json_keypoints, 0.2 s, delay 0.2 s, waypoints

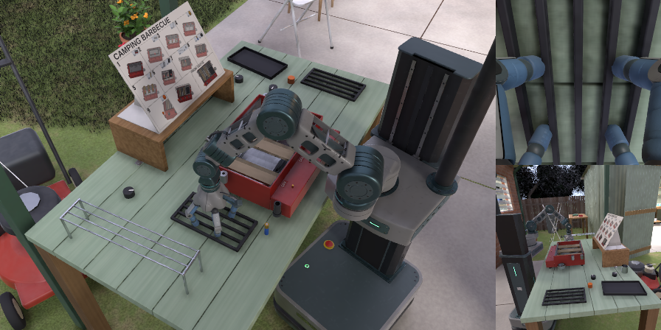R 428 -322 17, 0 0 -100, 86 -51 0, 96, tips 0 -57 157, 57 0 157, 0 58 157, -58 0 157. Base. Camera 961 380 1167, -49 -50 -72, -71 71 -1
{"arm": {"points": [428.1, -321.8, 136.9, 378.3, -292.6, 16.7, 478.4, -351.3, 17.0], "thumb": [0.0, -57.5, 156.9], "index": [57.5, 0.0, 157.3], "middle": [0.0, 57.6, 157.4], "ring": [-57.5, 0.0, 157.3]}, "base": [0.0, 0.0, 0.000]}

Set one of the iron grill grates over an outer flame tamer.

{"arm": {"points": [427.5, -321.0, 179.6, 384.7, -295.1, 59.4, 471.5, -346.9, 59.8], "thumb": [0.0, -37.0, 153.7], "index": [25.4, 0.0, 150.3], "middle": [0.0, 25.8, 150.5], "ring": [-24.9, 0.0, 150.2]}, "base": [0.0, 0.0, -0.001]}
